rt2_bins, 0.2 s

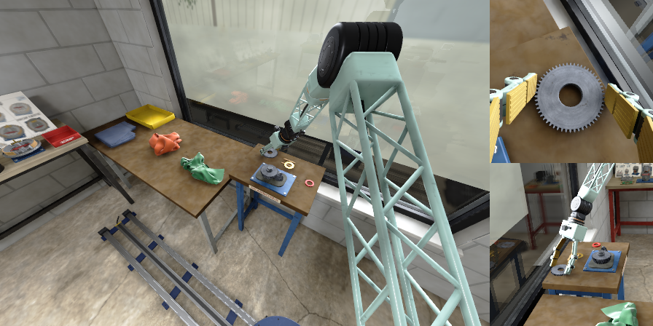R 889 578 866, 30 45 -84, 83 -56 0, 111. Camera 49 254 1595, 61 39 -69, 54 -84 0

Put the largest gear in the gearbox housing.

0 127 128 137 128 128 128 111
